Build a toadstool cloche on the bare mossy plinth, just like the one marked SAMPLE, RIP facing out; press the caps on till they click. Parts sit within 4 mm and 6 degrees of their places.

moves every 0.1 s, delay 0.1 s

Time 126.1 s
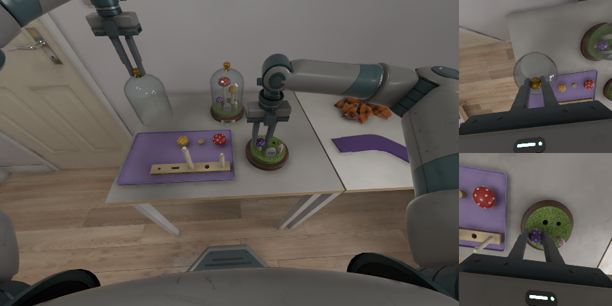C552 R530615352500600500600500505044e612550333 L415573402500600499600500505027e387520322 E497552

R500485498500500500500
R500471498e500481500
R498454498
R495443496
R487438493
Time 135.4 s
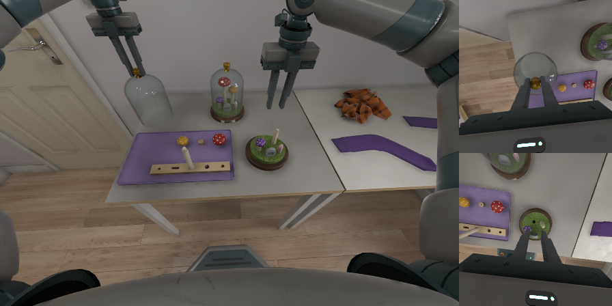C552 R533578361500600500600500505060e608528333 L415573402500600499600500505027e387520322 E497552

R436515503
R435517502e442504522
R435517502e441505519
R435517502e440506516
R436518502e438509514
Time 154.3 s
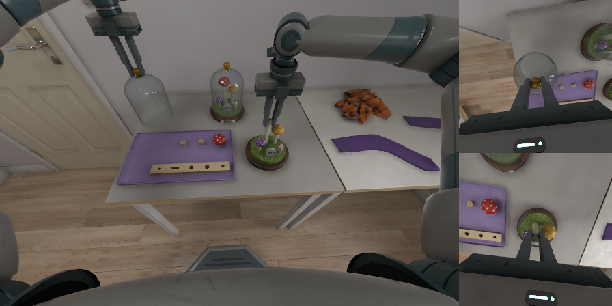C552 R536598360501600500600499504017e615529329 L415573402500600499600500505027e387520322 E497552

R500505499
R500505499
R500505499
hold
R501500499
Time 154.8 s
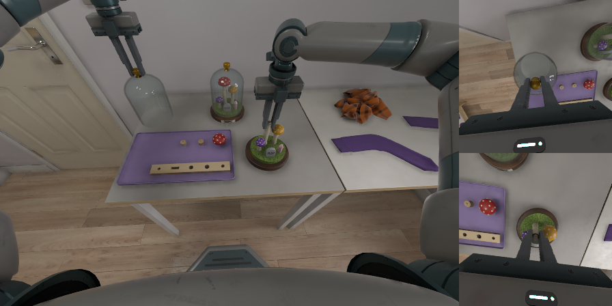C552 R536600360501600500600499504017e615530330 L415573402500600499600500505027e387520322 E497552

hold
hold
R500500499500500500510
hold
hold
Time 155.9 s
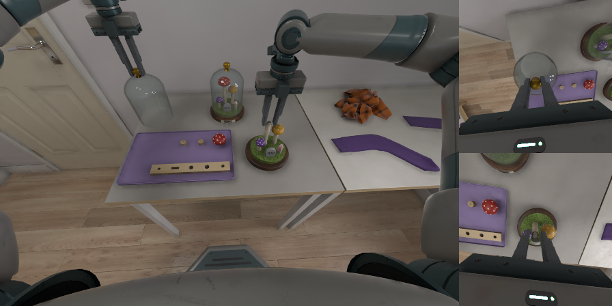C552 R536592360500600500600500504027e614524328 L415573402500600499600500505027e387520322 E497552

R481448502
R471468504500500500540
R461492506500500500540
R453514507500499500526
R448528508
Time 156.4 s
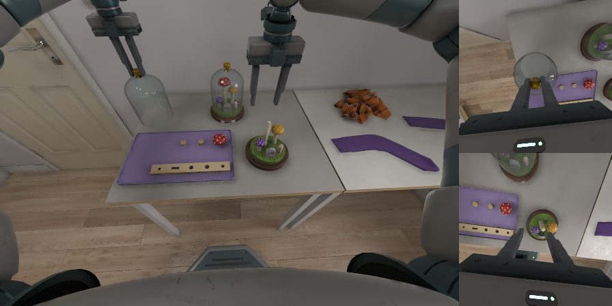C552 R524577362500600500600500504067e601517333 L415573402500600500600500505027e387520322 E497552

R445534508e450515522
R445536508e449517520
R447539508501500501500e451521518
R452545508e455526516
R462551506
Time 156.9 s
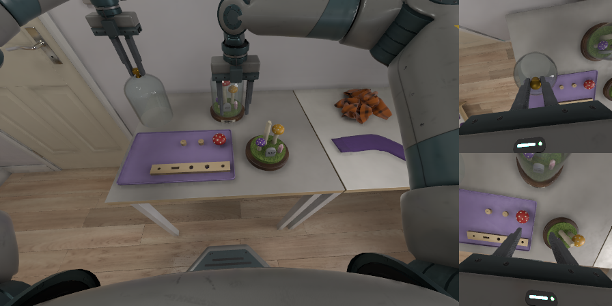C552 R500592366501600499600499505074e579525342 L415573402500600499600500505027e387520322 E497552

R473556504
R484554502
R493545501
R498531500
R500515499
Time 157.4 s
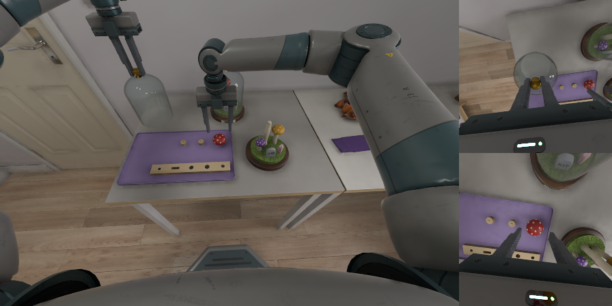C552 R490615368501600500600499505074e571538345 L415573402500600499600500505027e387520322 E497552

hold
hold
hold
R501511499500500501500
R500522499e499513501
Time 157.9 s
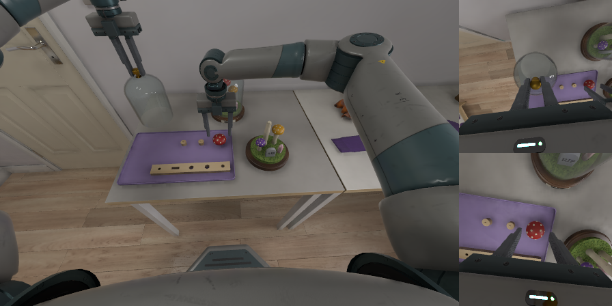C552 R490618368500600500600500505074e572539345 L415573402500600499600500505027e387520322 E497552

R500529499
R500526499
R500516499
R501508499
hold
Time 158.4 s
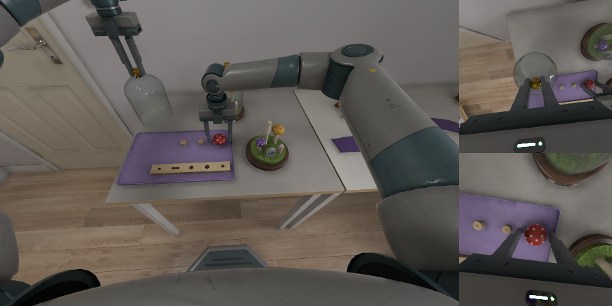C552 R490628368500600500600500505074e571545346 L415573402500600499600500505027e387520322 E497552

R501499499500500500460
R501498499500500500460
R501498499500500500460
R501499499501500500490
R501497499501500500490
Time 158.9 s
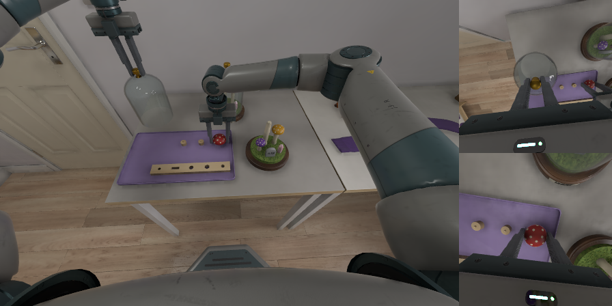C552 R490628368500600500600500505057e571545346 L415573402500600499600500505027e387520322 E497552

R501487499500500500490
R501474499
R503457499
R507445497e508468496
R514438496
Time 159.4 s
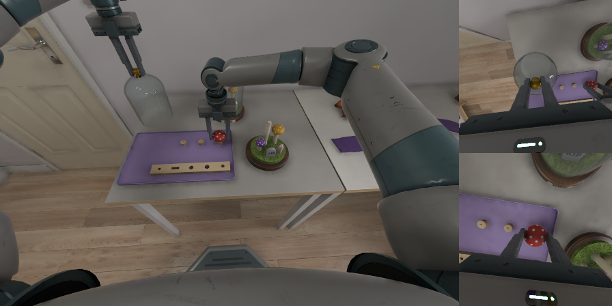C552 R490619368500600500600500505057e573537345 L415573402500600499600500505027e387520322 E497552

R522438495
R533444493
R544450491
R552457490
R555461489e549481481
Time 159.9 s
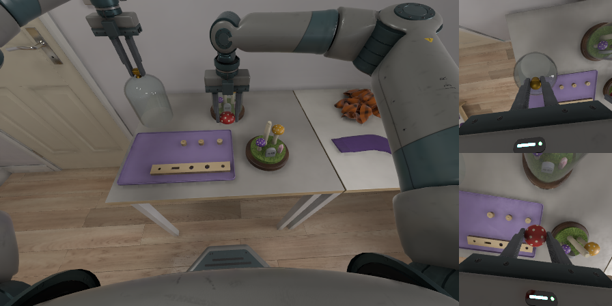C552 R503594365499600501600501505057e588524340 L415573402500600499600500505027e387520322 E497552

R557464489e549483479
R557467489e548486477
R554475489e545493478
R549488490e540500480
R538510492
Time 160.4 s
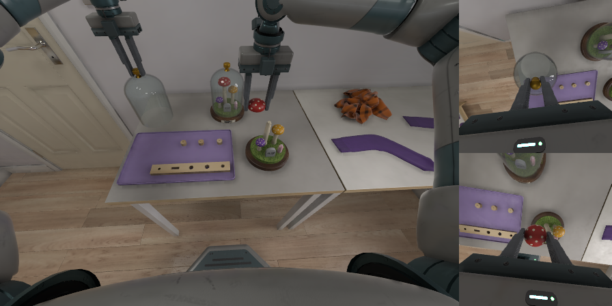C552 R527580361499600500600501505057e609518330 L415573402500600499600500505027e387520322 E497552

R527528494
R514536496
R506533498
R502521499
hold
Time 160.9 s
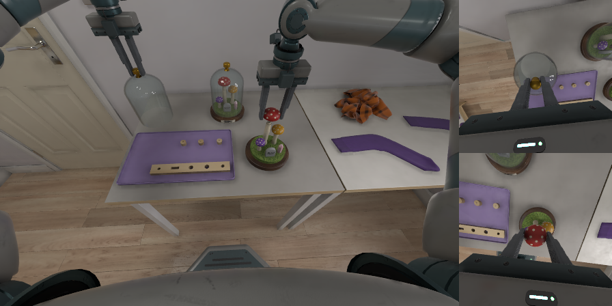C552 R536591359500600500600500505057e615526328 L415573402500600499600500505027e387520322 E497552

hold
hold
hold
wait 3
R499499498
hold
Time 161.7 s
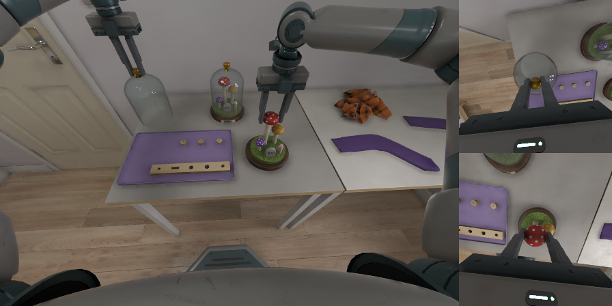C552 R536593360500600500600500505057e615526328 L415573402500600499600500505027e387520322 E497552

hold
hold
hold
R500501500
R500503500
R501505500
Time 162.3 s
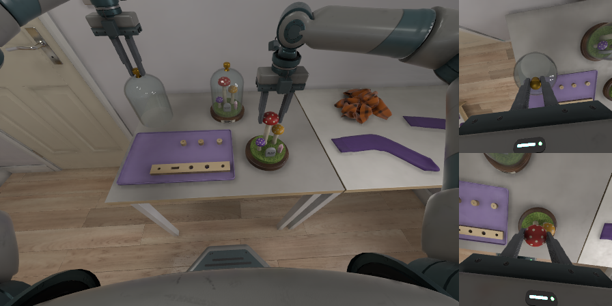C552 R536593360500600500600500505057e615527328 L415573402500600499600500505027e387520322 E497552

R501505499
R501505499
R500505499
R500505499
R500505499
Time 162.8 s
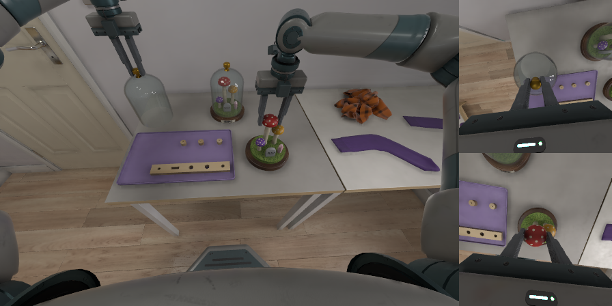C552 R536596360500600500600500505057e615528329 L415573402500600499600500505027e387520322 E497552

R500505498
R500505498
R501507499
R501509499
R501506499
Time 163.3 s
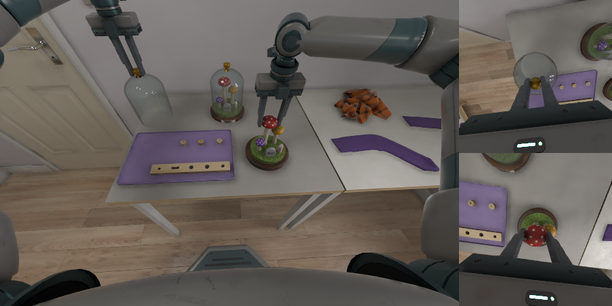C552 R536597360500600500600500505057e615529329 L415573402500600500600500505027e387520323 E497552

R501504498
R501501499
R501499499
hold
hold
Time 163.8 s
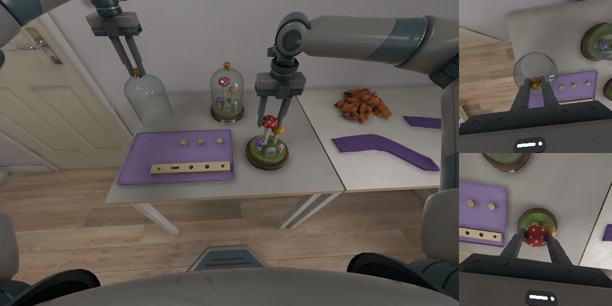C552 R536597360500600500600500505057e615529329 L415573402500600499600500505027e387520322 E497552

R500499498
hold
hold
hold
R500499499500500500510 L505485497
R500499499500500500509 L512472494
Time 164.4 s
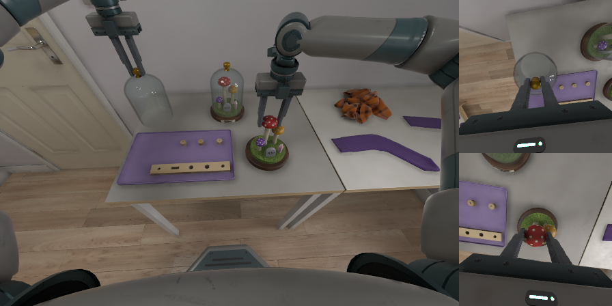C552 R536597360500600500600500505065e615529329 L415572401500600499600500505027e388519322 E497552

L527461489
R501496498 L540460483
R501485498e499492499 L552464479
R501470499e499483497 L557469477
R503453499e499475494 L560474476
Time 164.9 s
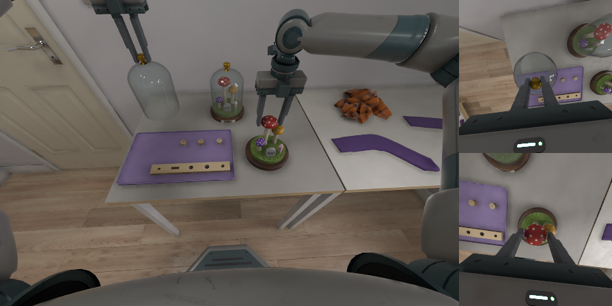C552 R536593360500600500600500505066e615526328 L433557395500600500600500505027e393511322 E497552

R506442498e500472492 L560477475
R513437496e504471488 L561480475
R522439495500500500514 L562480475
R536452492 L562481475
R549468490 L562481475
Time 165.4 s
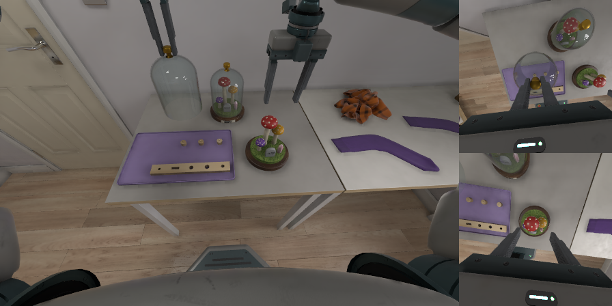C552 R543568358499600500600501505080e619515322 L460548385500600500600500505027e404504324 E497552

R559485488 L562482475
R564495487 L562481475e540485504
R566499487 L561482475e541484502
R566500487 L561481475e543484500
R566500487 L560481475e546485500
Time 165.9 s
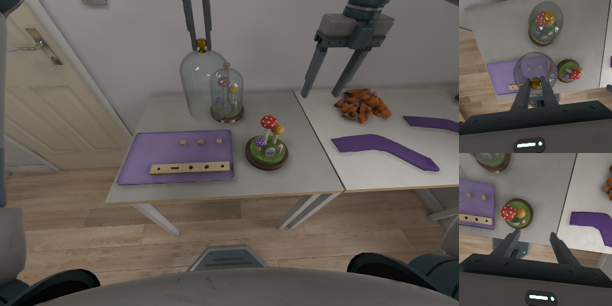C552 R571564353499600500600501505080e638519306 L487541374500600500600500505027e421496325 E497552

R566501486 L560482475e548487499
R566501486 L560482475e550488497
R565501486 L560482475e552489495
R563503487 L560483475e555491493
R560505488 L560486475e556492491
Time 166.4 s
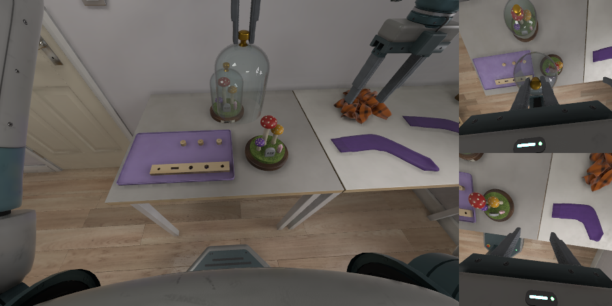C552 R600566348499600500600501505080e653527288 L514533364500600499600500505027e443490324 E497552

R547511490 L560491475
R532515493 L557497476
R516512496 L544505481
L528512488
L512511494
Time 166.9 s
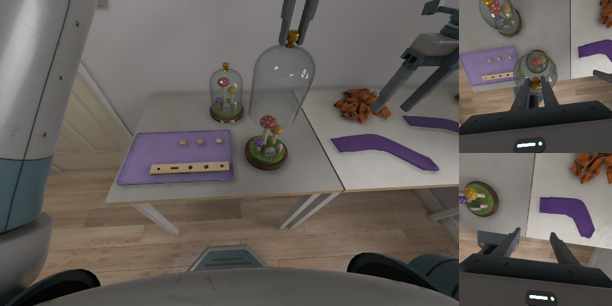C552 R614571346499600500600501505080e657533279 L537534355500600500600500505027e462490321 E497552

hold
L500500498
R499499498
hold
L499498498
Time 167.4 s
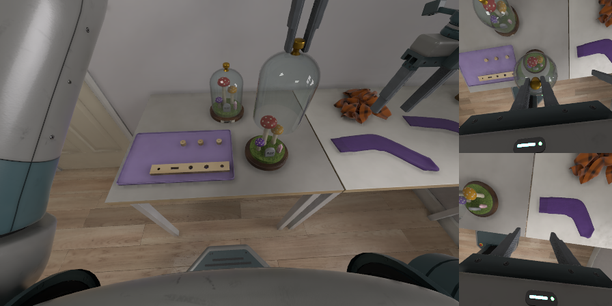C552 R614571345499600500600501505080e658533279 L539536354500600500600500505027e463491321 E497552

hold
R498498499 L497498498
R497498499 L496498498
L496498498
hold
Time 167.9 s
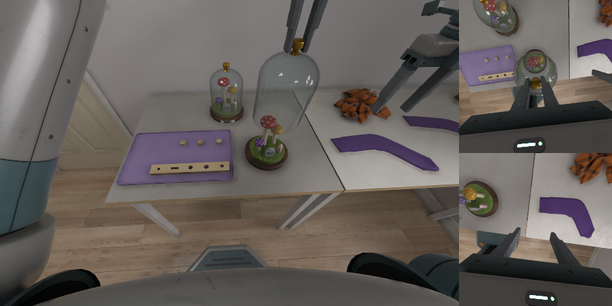C552 R614571346499600500600501505080e657533279 L538536354500600500600500505027e462490321 E497552

hold
hold
L499510499
L499524499
L499538499
L499544499
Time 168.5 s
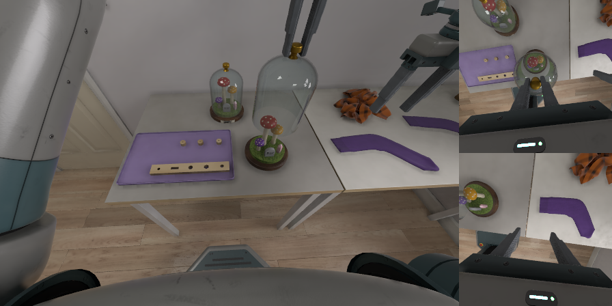C552 R613571346499600500600501505080e657533279 L538541354500600500600500505027e460494324 E497552

L499547499500500500500e493521513
L499548498e494521512
L499545498
L499541498
L499533498500500500500
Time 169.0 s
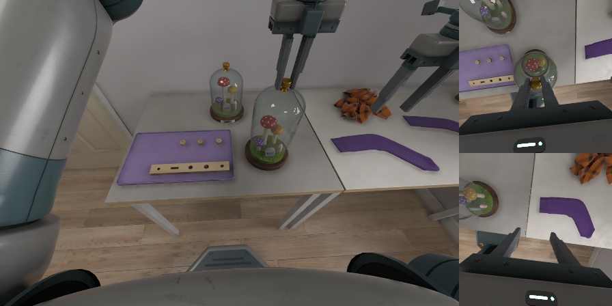C552 R614570346499600500600501505080e657533279 L538562354500600500600500505027e456502329 E497552

L499525499
L499513499
hold
L499499498
hold
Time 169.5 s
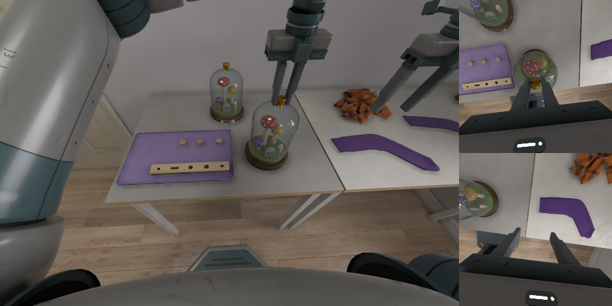C552 R614570345499600500600501505080e657533279 L538571354500600500600500505027e455506331 E497552

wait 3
L499498499
hold
hold
L499499499
L499501499
L499504499
L499505499
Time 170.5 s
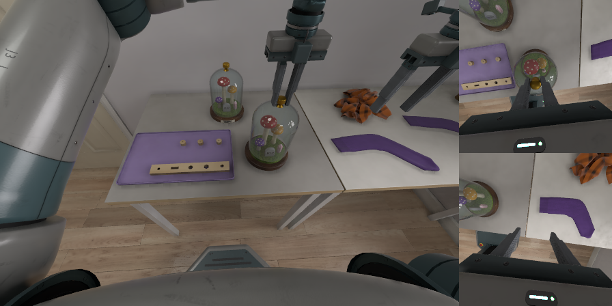C552 R614570346499600500600501505080e657533279 L538572354500600500600500505027e456506331 E497552

L499505499
L499505499
L499505499
L499505498
L499505498
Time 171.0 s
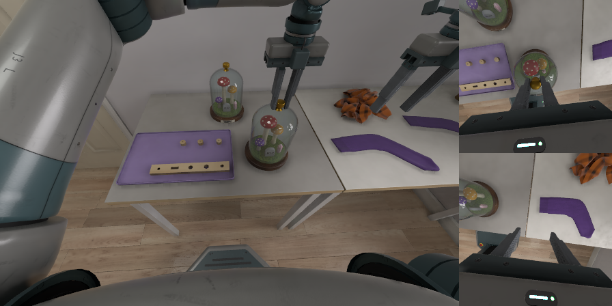C552 R614570346499600500600501505080e657533279 L538575354500600500600500505027e455508332 E497552

L499505498
L498503499
L499500499
L499498499
hold
hold
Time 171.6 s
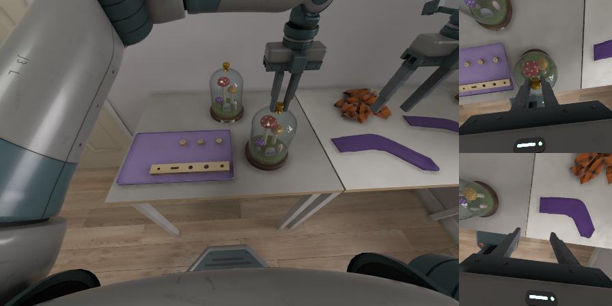C552 R614570346499600500600501505080e658533279 L538577354500600500600500505027e455509332 E497552

L499498498500500500521
hold
hold
hold
L499498499
L499489499
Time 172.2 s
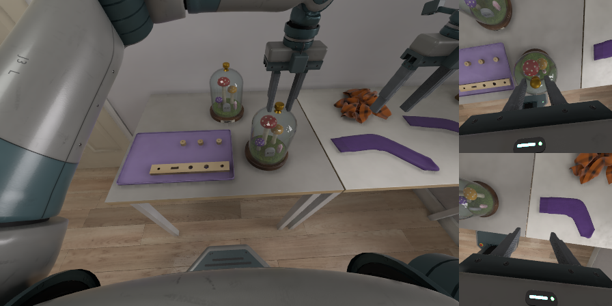C552 R614570346499600500600501505080e658533279 L538576354500600500600500505048e455509332 E497552

L498477499
L496464497
L493457493
L484457485e486474489
L474462477500500500532
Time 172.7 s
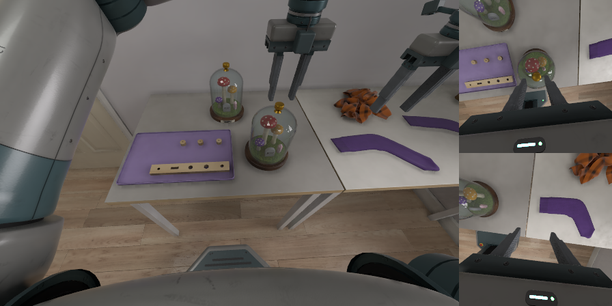C552 R613570346499600500600501505080e657533279 L536562352500600500600500505048e454501329 E497552

L465469470
L460476465500500500500
L460481464
L462484466
L469486472
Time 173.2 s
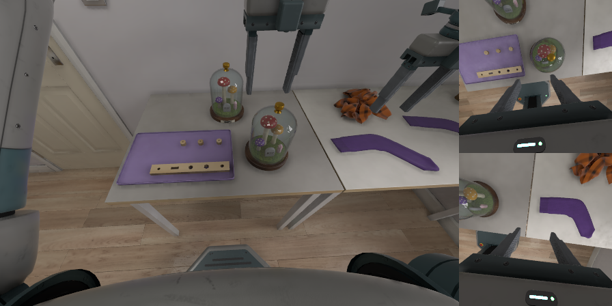C552 R614570346499600500600501505080e658533279 L520552339501600501600499505080e436492325 E497552

L476490478
L486494487
hold
hold
hold
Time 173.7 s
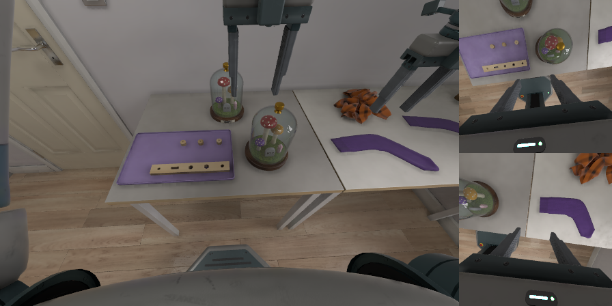C552 R614570346499600500600501505080e658533279 L514549333500600501600500505080e430490323 E497552

hold
hold
hold
hold
hold
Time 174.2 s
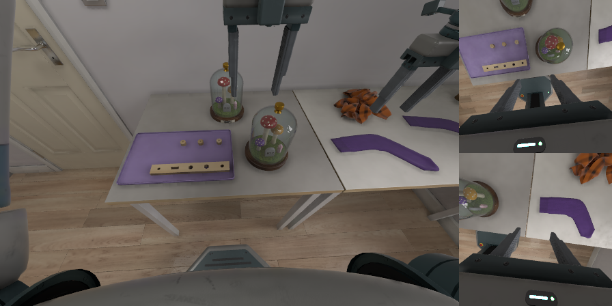C552 R614570346499600500600501505080e658533279 L514549333500600500600500505080e430490323 E497552

hold
hold
hold
hold
hold
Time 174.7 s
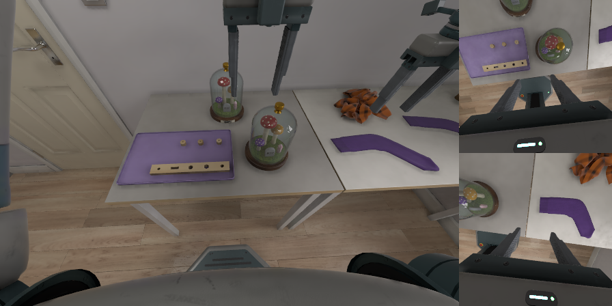C552 R614570346499600500600501505080e658533279 L514549333500600500600500505080e430490323 E497552

done
